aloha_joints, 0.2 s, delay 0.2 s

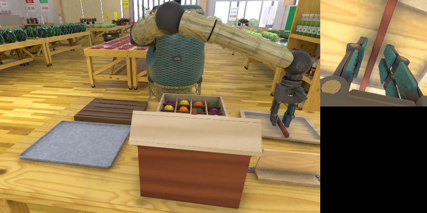R joints 104 -16 69 73 111 71 -86, 638 405 35, -1 0 -100, -20 -98 0, 34. Torso joints 559. Base. Camera 1360 -53 423, -91 -3 -42, -4 100 0
[1.811, -0.279, 1.203, 1.274, 1.943, 1.240, -1.493, 0.30, 0.559, 0.000, 0.000, 0.000]

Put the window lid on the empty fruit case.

[1.811, -0.280, 1.203, 1.274, 1.943, 1.240, -1.494, 0.00, 0.559, 0.000, 0.000, 0.000]
